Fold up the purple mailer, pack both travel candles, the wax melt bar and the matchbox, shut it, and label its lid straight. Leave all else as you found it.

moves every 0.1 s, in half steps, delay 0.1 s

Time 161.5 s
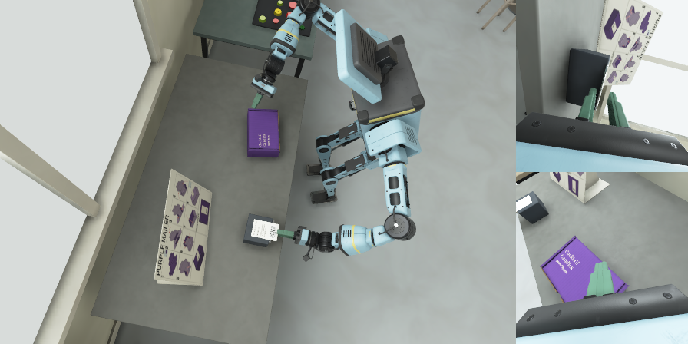C567 R523823468461571442417500556000e580757563 L552846322402510519490401502022e662788317

L494500502
L496502501
hold
hold
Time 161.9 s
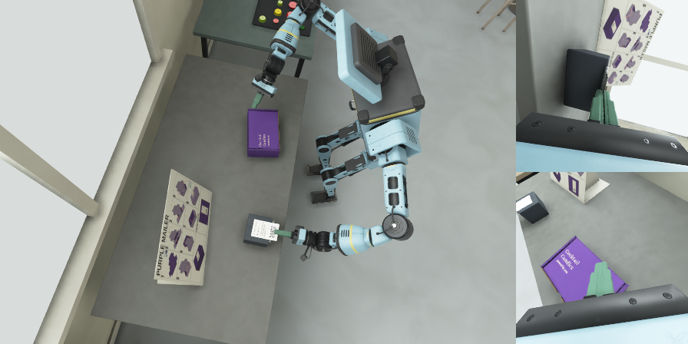C567 R524823468461571441417500556000e580757563 L551846322402510519490401502000e661789317

L519494496
L543482495
L564452501
L559424522
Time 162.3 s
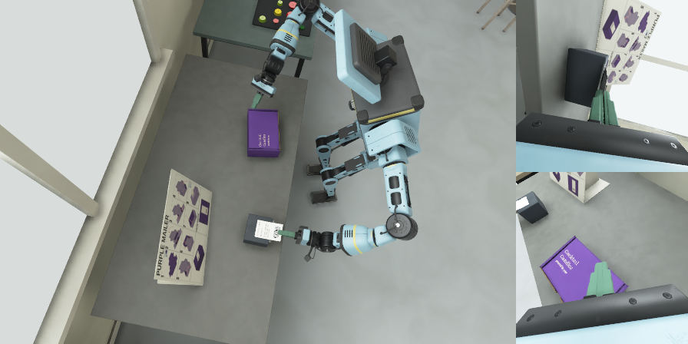C567 R523823468461571442417500556000e580757563 L556843321402511519489401502000e664786317

L533442567500498500500
L501476609500496500500
L486494630500494500500
L484496631
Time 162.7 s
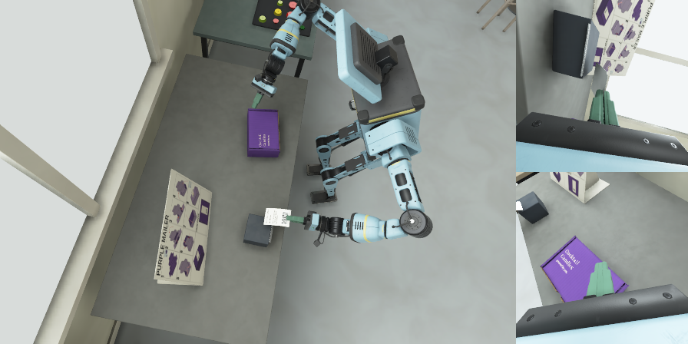C567 R524823468461571442417500556000e580757563 L561833338402511516489401501000e672775317

L485496628500496500500
L486496630499494498500
L484496631499494498500
L485498628500496500500
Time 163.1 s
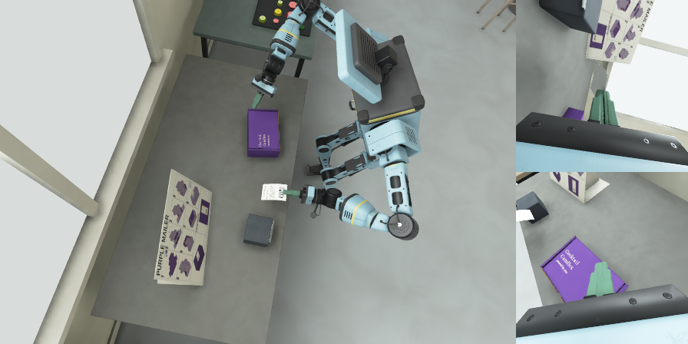C567 R524823468461571442417500556000e580757563 L559832367401512512488401501000e664785317

L484496626500496500500e417596524
L485496628499494498500e403600539
L485496628497494500500e395604556
L486498630500494500500e394606575
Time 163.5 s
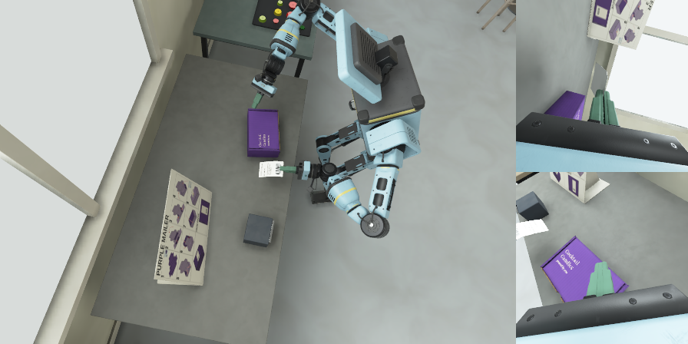C567 R524823468461571442417500556000e580757563 L555832395401512508488401500000e647806322

L485496628500494500500
L485496628
L486496630500496500500e411578624
L486496630500494500500e416564635
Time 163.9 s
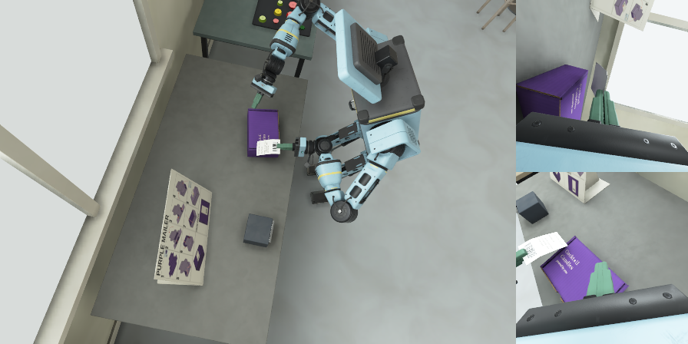C567 R524823468461571442417500556000e580757563 L552832423401513504487401500000e625828342

L486496630500494500500e428550641
L487496624500494500500e443536638
L489496603502496499500e462520612
L493498573502498499500e477510579
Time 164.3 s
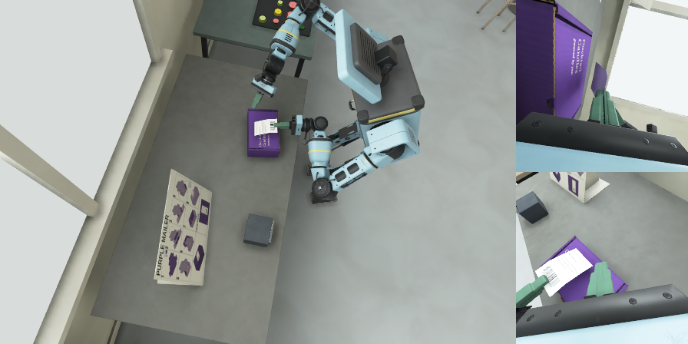C567 R523823468461571442417500556000e580757563 L549831450401513499487401500000e609839372

L496500537
L499500513
hold
hold
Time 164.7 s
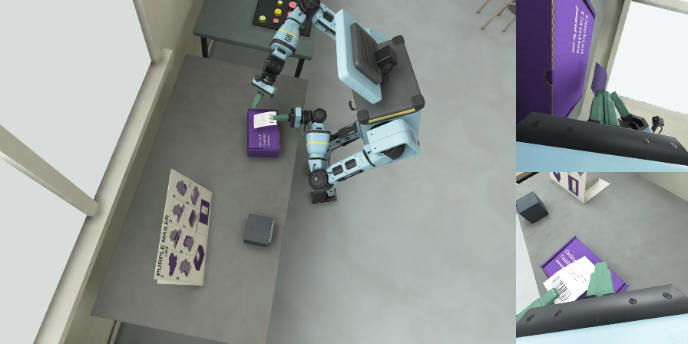C567 R524823468461571442417500556000e580757563 L549831457401514498486401499000e606840383

L499522496500500500500
R500504497 L500544493500498500500
R504522478 L501548494
R506540459500498500500 L500538497e509506496
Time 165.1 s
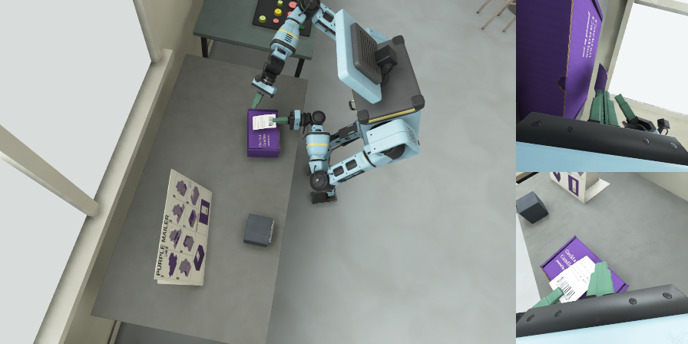C567 R524824467460571442417500556000e580757563 L549837456401514497486401499000e608842382

R507550451 L500528497
R507554454e476530458 L500520500
R507560468e479540471 L501510502
R509562484e485548486 Le500500500
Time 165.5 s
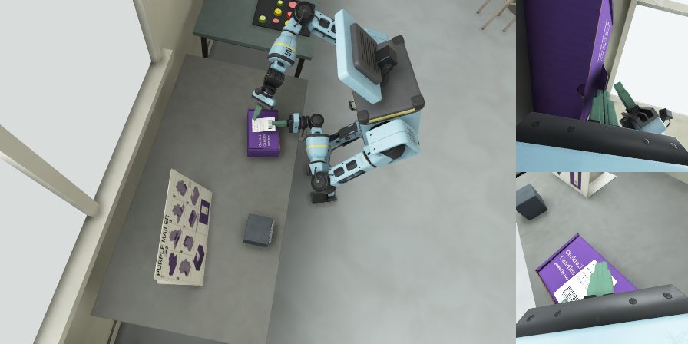C567 R525835457461571441417500555000e575763554 L549842456401514497486401499000e610843381

R505548494
R502526499498498501500
R500516500
R500510500500500500500
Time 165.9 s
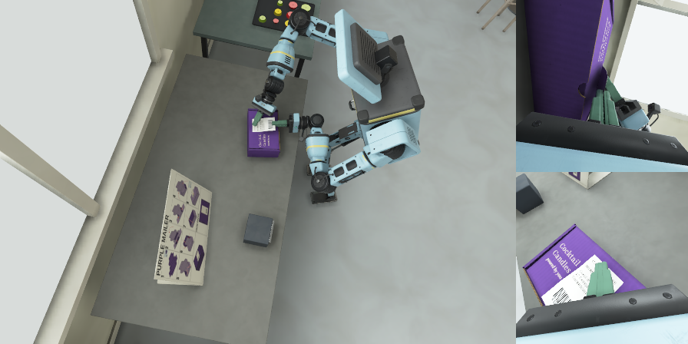C567 R526844456461571441416500555000e573771552 L549842456401514497486401499000e610843381

hold
hold
R501506502 L502498499500500500514
L504498499
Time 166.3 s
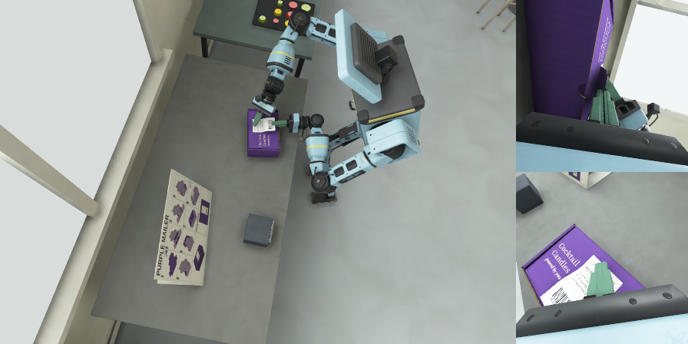C567 R526844456461570441416500555000e573772552 L549842456401514497486401500001e610843381

L507498500
L516498501
L536496502499500496500
L550498502500498490500
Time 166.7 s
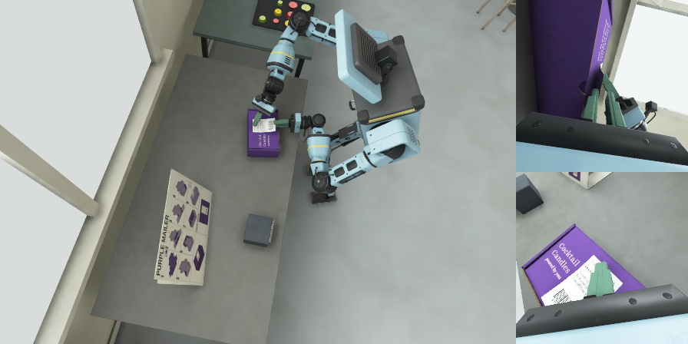C567 R526844456461570440416500555000e573772552 L552842456401514497486401500014e611844381

L556504503501500487500
L547514501501500484500e540530511
L527536500501500477500e551536513
L507550500500498476500e546532514
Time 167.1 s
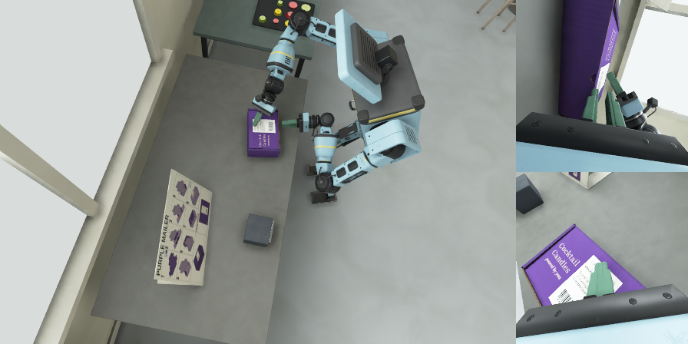C567 R526844456461570440416500555000e573772552 L563844456403525497475403499014e617848383

R503508500 L493544500500498486500e526516506
R507508503 L487530499501500494500
R518508502 L489514498
R531508503
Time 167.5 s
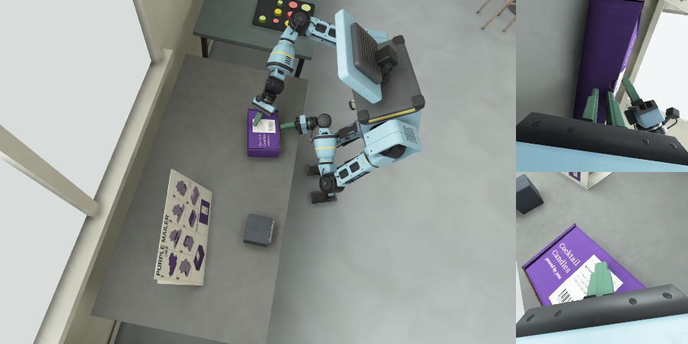C567 R526844456460570440416500555000e573772553 L561852456406534497466406499014e623853385

R543508502
R550508502
R554508501 L497502500
R557508501e505512514
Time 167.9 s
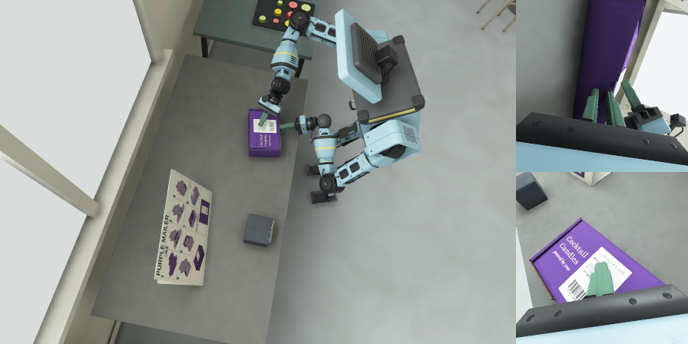C567 R534845456460570441417499555000e574776557 L562852456406534497466406499014e623853384

R557508501
R553506502
R546506502
R538506502
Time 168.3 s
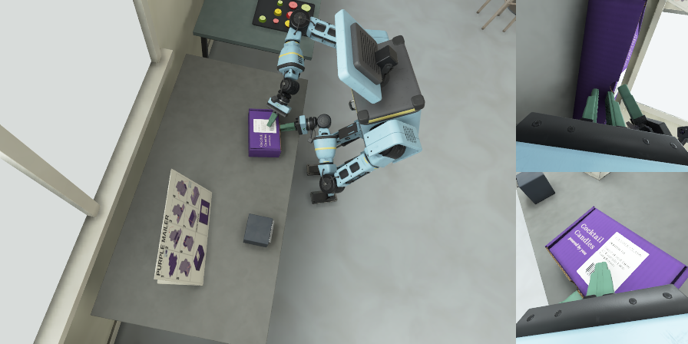C567 R545845457460570441417499555000e575779560 L561852456406534497466406499014e623853384

R527506500
R517506500
hold
hold
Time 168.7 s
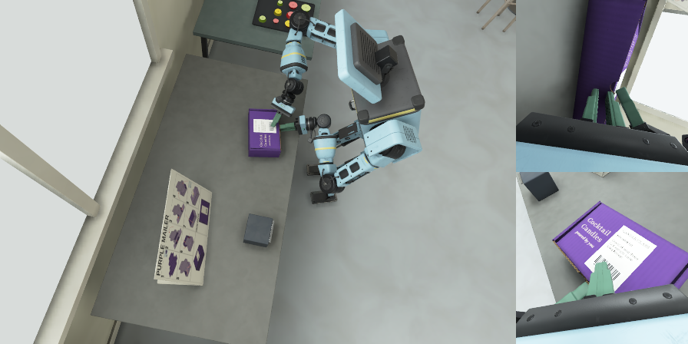C567 R549845457460570441417499555000e576781561 L561852456406534497466406499014e623853384

hold
R499464513500500497540e507464510 L501462484
R497426527500500497540e516428526 L500424468e507502495
R495408542500500500540 L488410455e520512501
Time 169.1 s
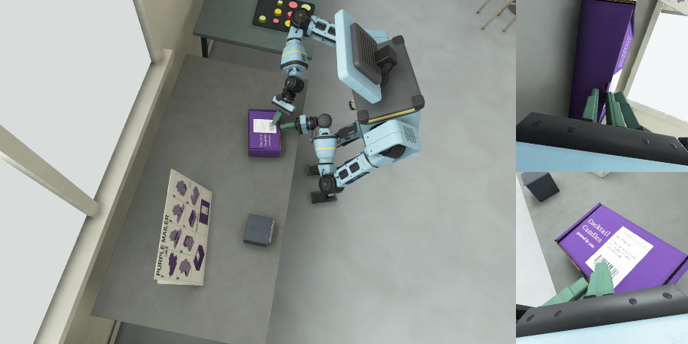C567 R549840459461570441417500555004e576778562 L561847454406534497466406499014e623852384

R500418556502500499538 L475416444500500500536e507504493
R498418563 L466416441e494496492
R495422559 L464422442e494496502
R497438548500500500500 L471436452e498502511
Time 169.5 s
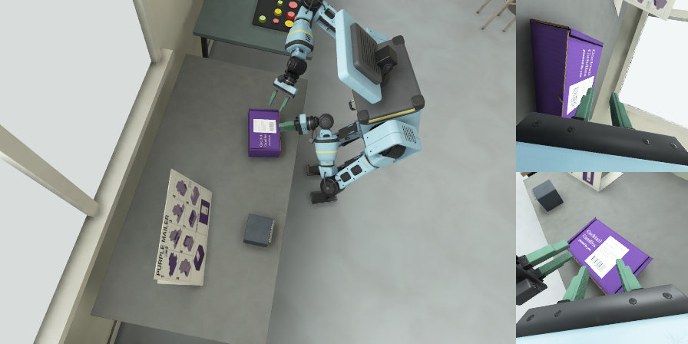C567 R549821471461571441417500555050e585762573 L556828442406535498465406499037e624853382

R500456534 L480452465e500502514
R498478518 L489476481e501502512
R498492504
hold
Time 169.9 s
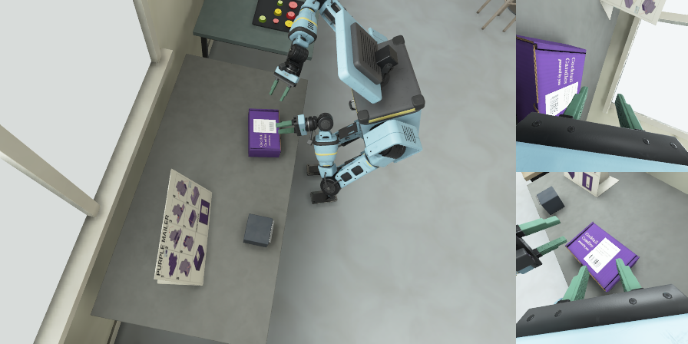C567 R549813477461571441416500555050e593756580 L552820436406535498465406499050e624853385

hold
R500500500
hold
hold
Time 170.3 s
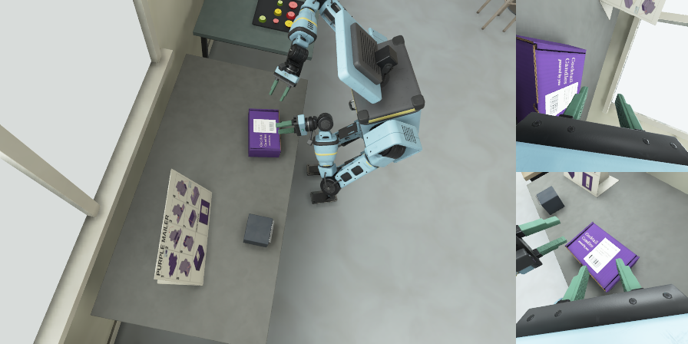C567 R549813477461571441416500555050e593756580 L552820436406534498466406499050e624853385

hold
hold
hold
hold
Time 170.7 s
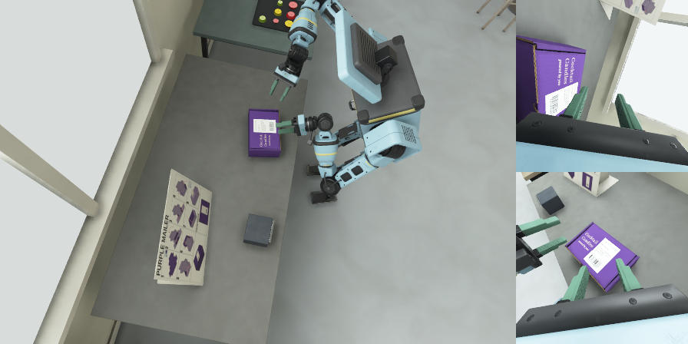C567 R549813477461571441416500555050e593756580 L552820436406534498466406499050e624853385

done
